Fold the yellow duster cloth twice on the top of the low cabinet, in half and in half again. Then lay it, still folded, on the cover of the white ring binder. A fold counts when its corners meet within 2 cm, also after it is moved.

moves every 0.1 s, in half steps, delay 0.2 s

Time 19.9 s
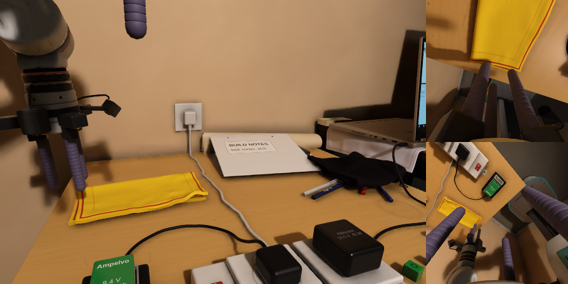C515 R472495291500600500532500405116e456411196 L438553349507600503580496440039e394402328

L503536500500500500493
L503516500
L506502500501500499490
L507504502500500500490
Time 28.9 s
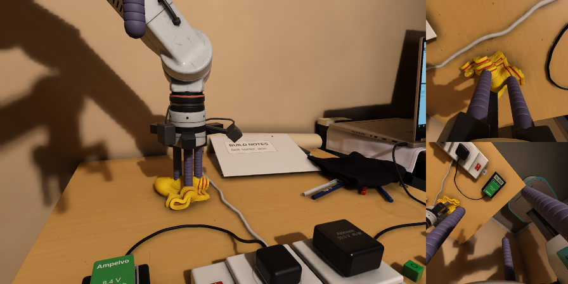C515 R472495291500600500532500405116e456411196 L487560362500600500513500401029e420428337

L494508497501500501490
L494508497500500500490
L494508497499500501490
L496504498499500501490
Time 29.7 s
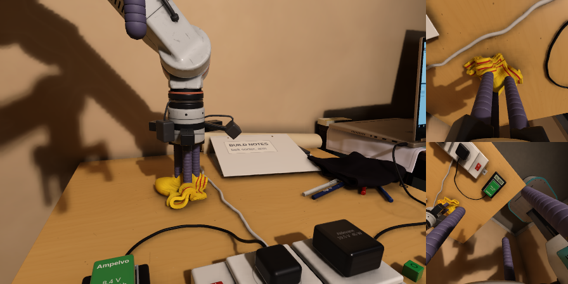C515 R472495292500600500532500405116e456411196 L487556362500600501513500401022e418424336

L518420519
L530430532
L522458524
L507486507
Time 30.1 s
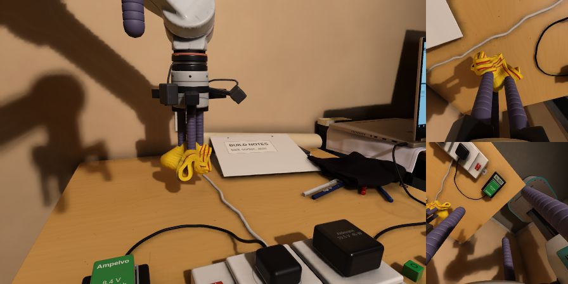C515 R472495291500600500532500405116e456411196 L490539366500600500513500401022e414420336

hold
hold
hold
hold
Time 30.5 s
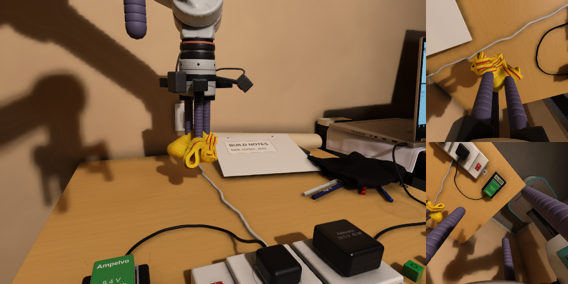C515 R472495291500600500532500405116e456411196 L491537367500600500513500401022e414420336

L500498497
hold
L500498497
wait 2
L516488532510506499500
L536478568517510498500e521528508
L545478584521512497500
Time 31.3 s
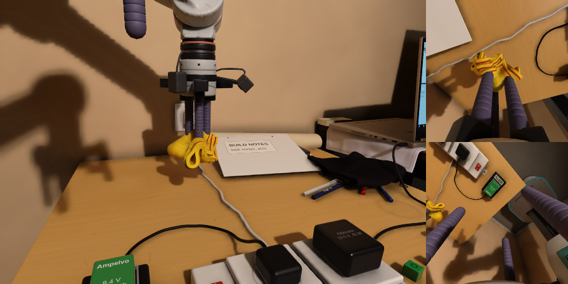C515 R472495291500600500532500405116e456411196 L492537368500600501513501401022e415421336

L546486588523512495500
L547490590521512494500
L544496592520510495500
L542502592517510495500
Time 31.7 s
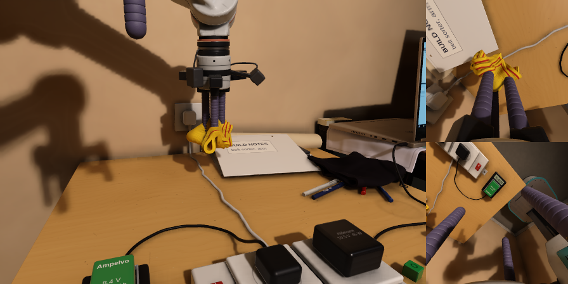C515 R472495292500600500532500405116e456411196 L501534384503599513505513401022e419427338

L542508587517510495500
L543522564516508496500
L544536539513506496500
L539542510
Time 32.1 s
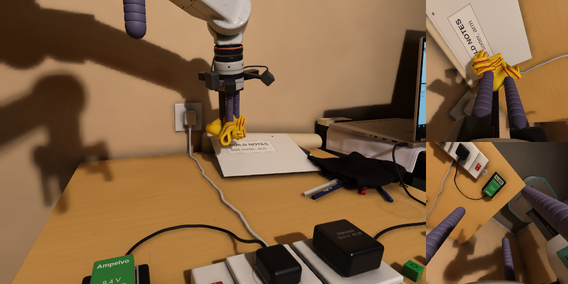C515 R472495292500600500532500405116e456411196 L512536406507596526498526403022e427445343

L533542491
L530532483
L526522484501502499510
L516512488
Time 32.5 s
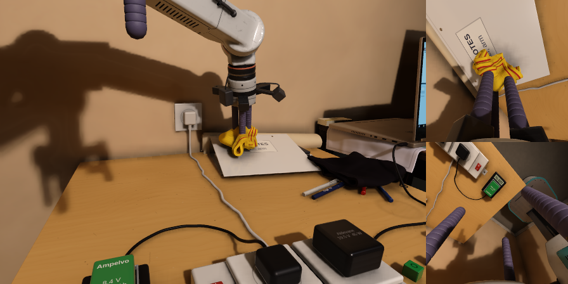C515 R472495291500600500532500405116e456411196 L519544409508595529497529404022e432455342

L505504493501502499520
L499500496
L497502497500500500510
L499504499
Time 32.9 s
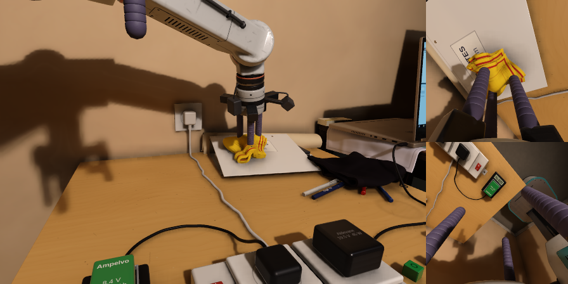C515 R472495291500600500532500405116e456411196 L524548407509595529496530405042e435462340

L500504497500500500511
L499502496
L497502497501500499510
L497502497
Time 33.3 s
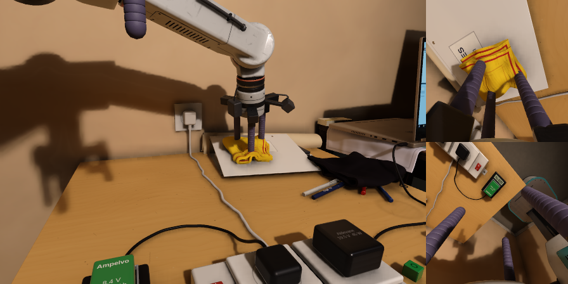C515 R472495291500600500532500405116e456411196 L524549407509595529496530405064e435464340

L497502497500500500510
L499502496
hold
hold
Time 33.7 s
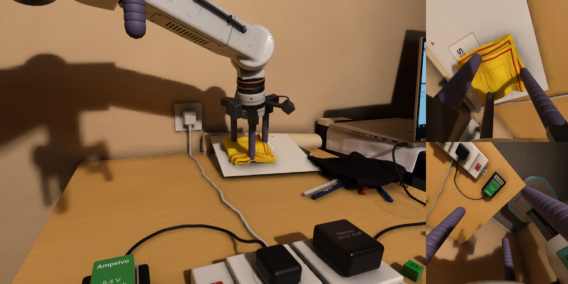C515 R472495291500600500532500405116e456411196 L524550407509595529496530405084e435464340

hold
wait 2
L496470490
L494440481
L486420473
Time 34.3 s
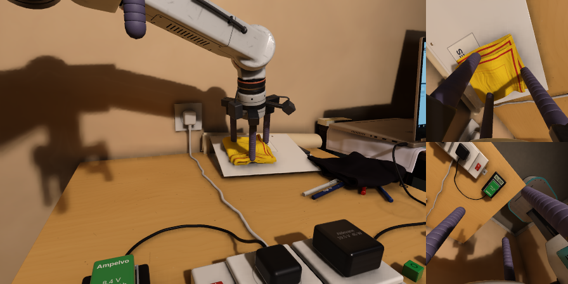C515 R472495292500600500532500405116e456411196 L524548406508595529496530405084e435462340

L474418466
L463426466
L455438466
L446446462
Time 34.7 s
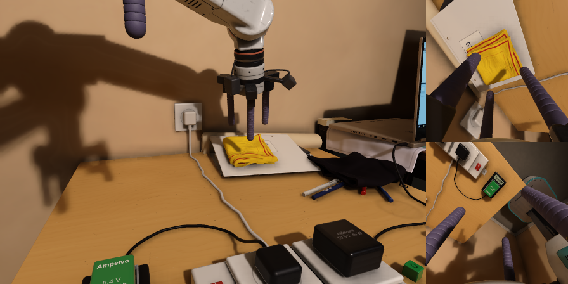C515 R472495291500600500532500405116e456411196 L521534401509595530496530405084e432447338

L436448461
L427454459
L420458457
L433470466e454448488
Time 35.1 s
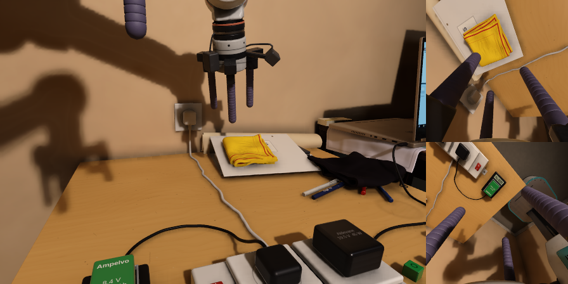C515 R472495291500600500532500405116e456411196 L506521392509595530497530405084e418421332

L465486483
hold
hold
hold
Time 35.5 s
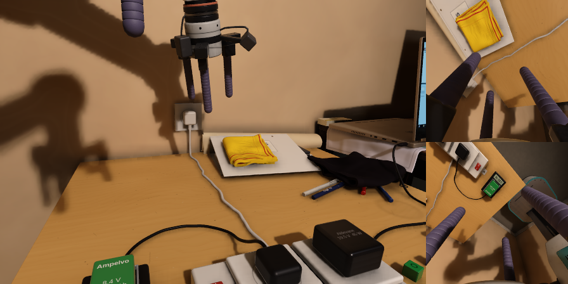C515 R472495291500600500532500405116e456411196 L497517388509595530497530405084e411413330

hold
hold
L499494496
hold
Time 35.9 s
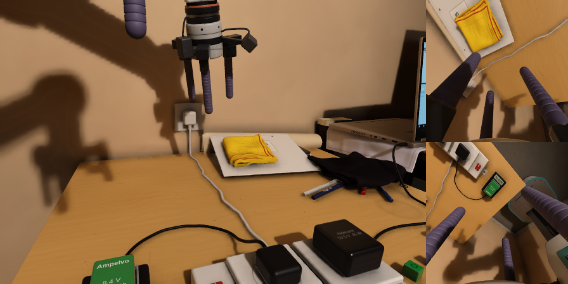C515 R472495291500600500532500405116e456411196 L497518388509595529496530405084e411414330

hold
L499496499
hold
L503498500501500499492
L532504508503500497500
L562510517505500493483
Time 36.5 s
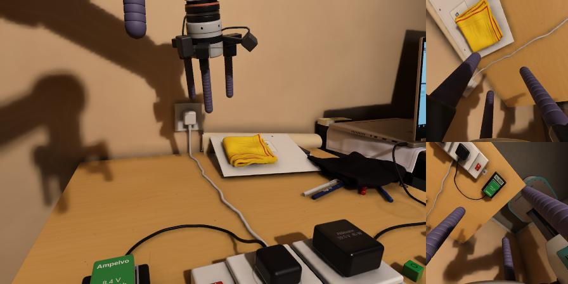C515 R472495291500600500532500405116e456411196 L497517388509595529496530405084e411414330

L576520520506500492500
L577526521507500490490
L571532521509500489500
L566536521508500488489
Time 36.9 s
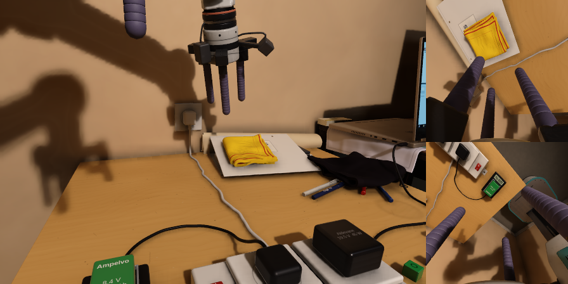C515 R472495291500600500532500405116e456411196 L509520391512594532498533405067e419421331

L561544522509500486500
L556552522510502488491
L547560519509502489500
L539562519508500488500
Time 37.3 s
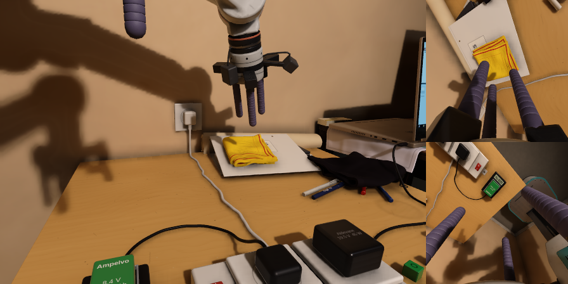C515 R472495291500600500532500405116e456411196 L524529396519591537501538407045e429435332

L523554516
L511542515
L504530510
L501522504
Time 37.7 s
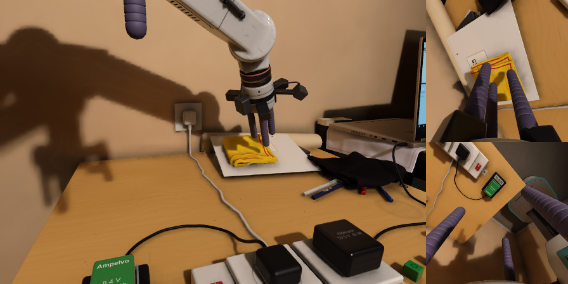C515 R472495292500600500532500405116e456411196 L533544401525588541503542409036e436450333

L503510503
L506502503
L508494503
L506496503
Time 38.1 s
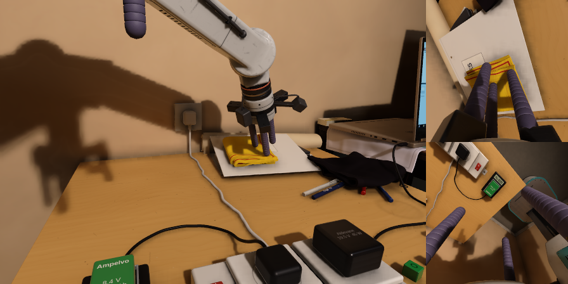C515 R472495291500600500532500405116e456411196 L533548403525587541503542409036e436454334

hold
L500496500
hold
hold
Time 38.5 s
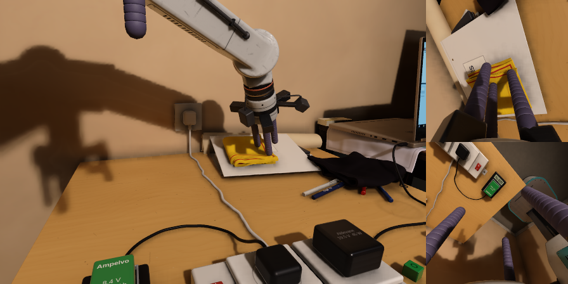C515 R472495291500600500532500405116e456411196 L535548404526587541503542409036e437457335

hold
hold
L497498497
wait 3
L497484494
L498472489497496500500
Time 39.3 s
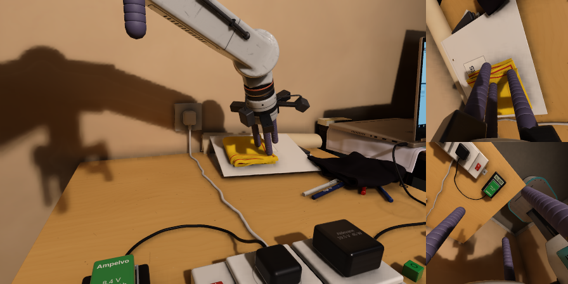C515 R472495291500600500532500405116e456411196 L535548404526587541503542409036e437457335

L492476480490486501500
L486494470483476502503
L483504467479472503500
L484508468480472505500
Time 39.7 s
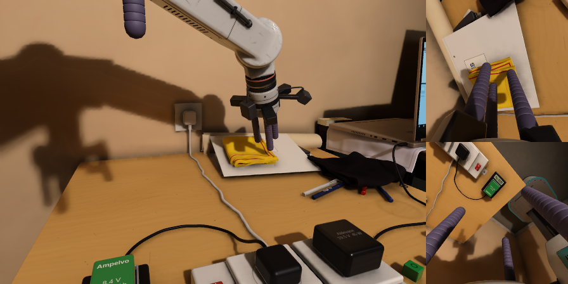C515 R472495291500600500532500405116e456411196 L534545401522590539510537408036e437455334

L487516480484476504500
L492524488487482501500
L494526497
L496520501497498500493
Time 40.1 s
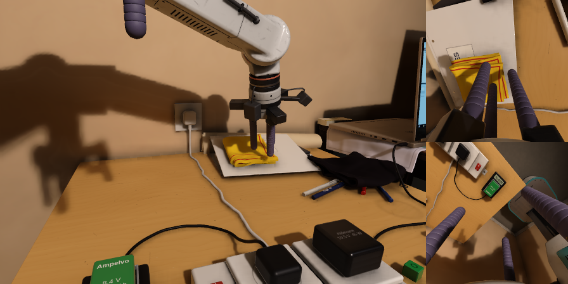C515 R472495291500600500532500405116e456411196 L532549396513595528529524407039e438462335

L496508504
L494498505501500499490
L494494505
L496494504501500501490
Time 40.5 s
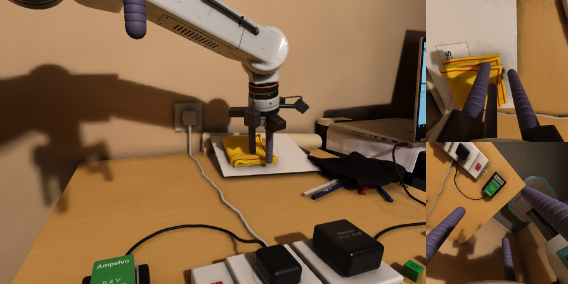C515 R472495291500600500532500405116e456411196 L531552398513595528530523407029e438466336

L494496505500500500490
L494496505500500500491
L494492505
L493496504
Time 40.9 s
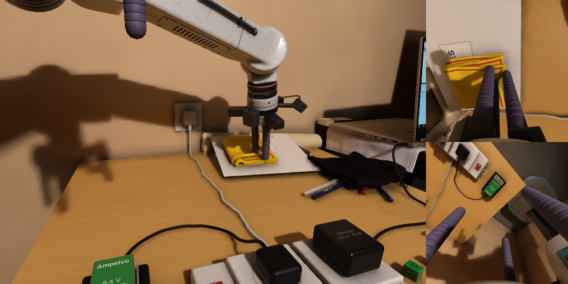C515 R472495291500600500532500405116e456411196 L531551400513595528530523407016e438467337

L494494503500500500497
hold
L496496496
L496498496501500499495
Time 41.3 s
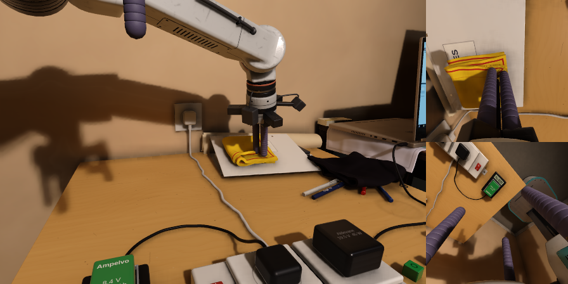C515 R472495291500600500532500405116e456411196 L531551401512595527530523407009e438468337

hold
hold
hold
L496496496
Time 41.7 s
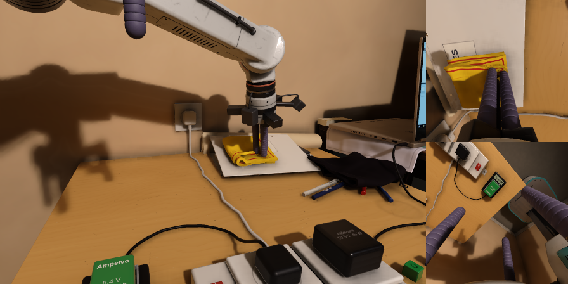C515 R472495291500600500532500405116e456411196 L531551401513595528530523407009e438467337

L497488494
L499480496500500497500
L502480496502500496500
L504484499503500494500
L510490502505500493500
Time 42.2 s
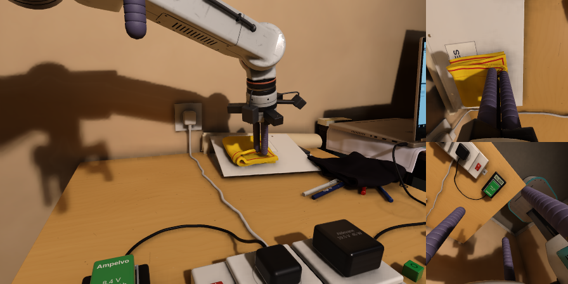C515 R472495291500600500532500405116e456411196 L531550400514595528530523407009e437465337

L510494502503500494500
L506496500
hold
hold
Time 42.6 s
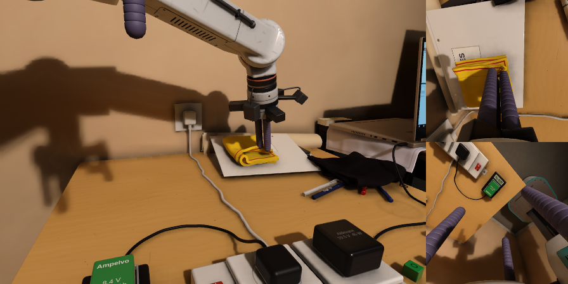C515 R472495291500600500532500405116e456411196 L533548401517594530531524408009e437464337

hold
hold
hold
L497504500
L497512500499500501511
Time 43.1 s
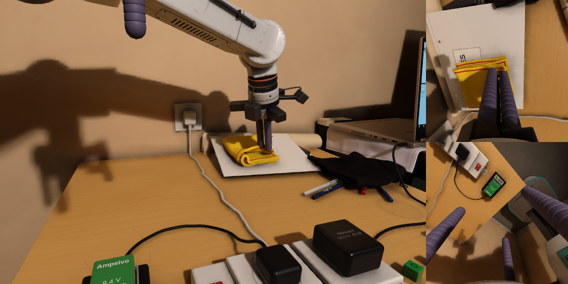C515 R472495291500600500532500405116e456411196 L534548401518594530531524408009e437464337

L497510494
L499502487500500503521
L501494483
L499496484501500499513
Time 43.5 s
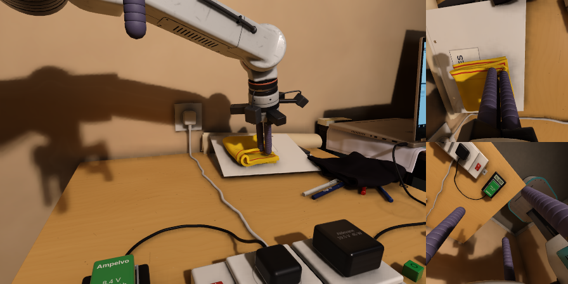C515 R472495292500600500532500405116e456411196 L534550401517594529531523408016e438469336

L499494484
L499486484500500500504
L496464481
L489440480500500500510
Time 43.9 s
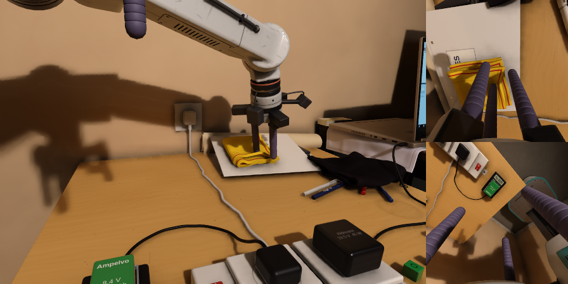C515 R472495291500600500532500405116e456411196 L535549398517594530531524408044e439466335

L480422475
L470422471500500500511
L460426469
L453434470499500501509
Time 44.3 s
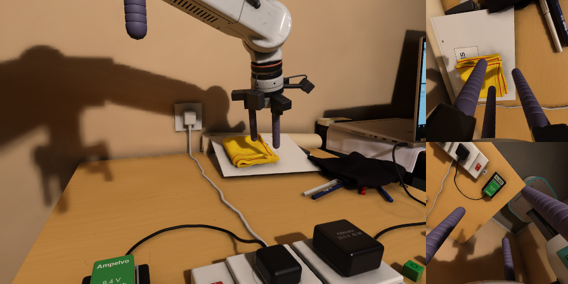C515 R472495292500600500532500405116e456411196 L533539395517594530531524408055e436453333

L443442468e456420491
L433446466500500500509
L422450463
L417456460
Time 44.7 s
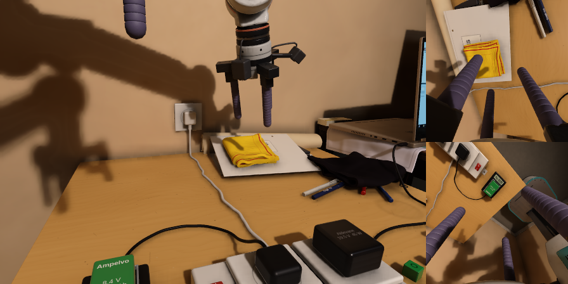C515 R472495291500600500532500405116e456411196 L523525389517594529531523408075e427431330

L439472472
L475490488
L496500498
hold
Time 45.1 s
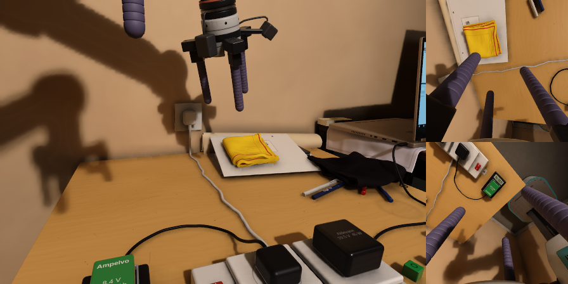C515 R472495291500600500532500405116e456411196 L507516381518594530531524408084e415414325

hold
hold
hold
L500496497
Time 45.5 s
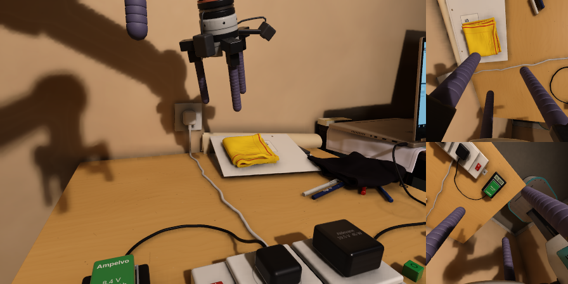C515 R472495292500600500532500405116e456411196 L507516382517594529531523408084e415414325

hold
hold
hold
hold
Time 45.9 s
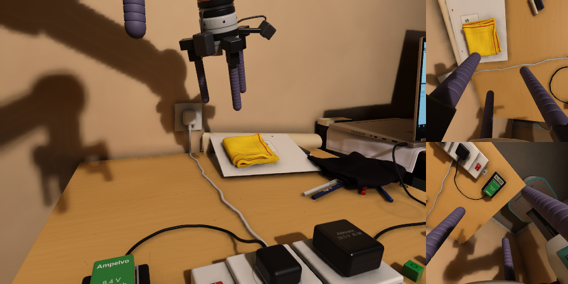C515 R472495291500600500532500405116e456411196 L507516381517594529531523408084e415414325

hold
hold
hold
hold
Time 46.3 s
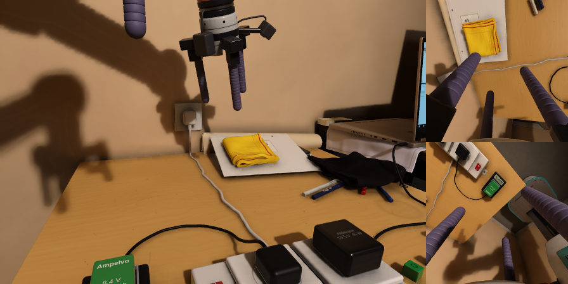C515 R472495291500600500532500405116e456411196 L507516381517594529531523408084e415414325

hold
hold
hold
hold
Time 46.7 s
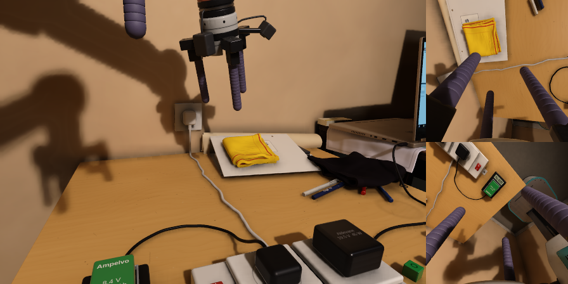C515 R472495291500600500532500405116e456411196 L507516381517594529531523408084e415414325

done
